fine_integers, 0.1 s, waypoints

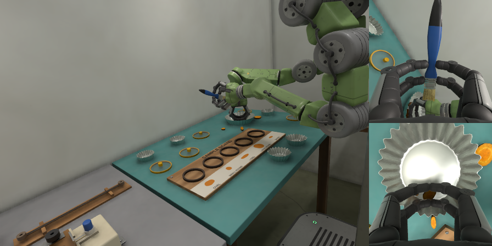R 522 -63 21, 6 -8 -99, -80 -60 0, 0, tips 18 -7 131, 18 5 131, -18 6 131, -18 -6 131. L 511 136 205, 99 -2 -17, 15 -43 89, 10, tips 18 15 130, 18 -11 130, -18 -18 130, -18 19 130. Base. Camera -169 890 413, 75 -59 -30, -65 -74 -15
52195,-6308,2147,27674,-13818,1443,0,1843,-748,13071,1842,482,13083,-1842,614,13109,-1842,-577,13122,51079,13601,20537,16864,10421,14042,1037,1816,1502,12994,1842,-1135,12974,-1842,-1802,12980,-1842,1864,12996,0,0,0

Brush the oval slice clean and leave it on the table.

52149,-6289,974,27765,-13661,1440,91,1843,-593,12923,1842,152,12849,-1842,199,12844,-1842,-179,12832,51093,13593,20570,16859,10421,14042,0,1837,1017,12723,1642,-124,12368,-2142,-981,12647,-2142,870,12507,-3,-17,3
